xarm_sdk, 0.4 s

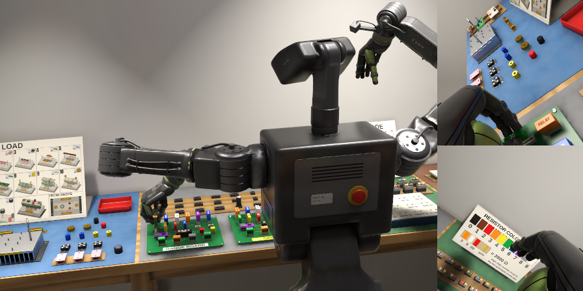R 424 -283 469, 0 0 -100, 100 0 0, 96, tips 15 -12 123, 21 106 124, 4 106 125, -13 107 122, -28 104 102. L 401 429 57, 0 3 -100, 2 -100 -3, 3, tips 15 -37 123, 23 -55 125, 7 -55 125, -10 -42 56, -22 -42 51. Base. Camera -997 371 753, 94 -11 -31, -13 -99 -5
right.set_servo_cartesian([424.2, -283.3, 469.2, -179.9, -0.2, 90.1])
right.set_gripper_position(850)
right.move_thumb(15.0, -12.0, 123.1)
right.move_index(21.1, 105.6, 124.2)
right.move_middle(4.0, 106.3, 125.3)
right.move_ring(-12.5, 106.7, 121.6)
right.move_little(-28.1, 104.4, 102.2)
left.set_servo_cartesian([401.3, 429.2, 56.7, -178.1, -0.1, 0.9])
left.set_gripper_position(31)
left.move_thumb(15.0, -36.8, 123.3)
left.move_index(23.4, -55.2, 125.1)
left.move_middle(6.8, -55.4, 124.6)
left.move_ring(-10.0, -42.1, 56.2)
left.move_little(-21.9, -41.6, 50.8)
base.move(0.0, 0.0, 0.0)

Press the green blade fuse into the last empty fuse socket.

right.set_servo_cartesian([424.2, -283.4, 469.2, -179.9, -0.1, 90.1])
right.move_thumb(14.9, -12.0, 123.1)
left.set_servo_cartesian([399.9, 429.9, 45.0, -178.1, 0.0, 1.4])
left.set_gripper_position(0)
left.move_thumb(17.1, -57.4, 114.7)
left.move_index(21.5, -44.6, 120.2)
left.move_middle(5.2, -46.3, 120.1)
left.move_ring(-10.1, -42.3, 56.0)
left.move_little(-21.1, -40.8, 51.1)
base.move(0.0, -0.1, 0.0)
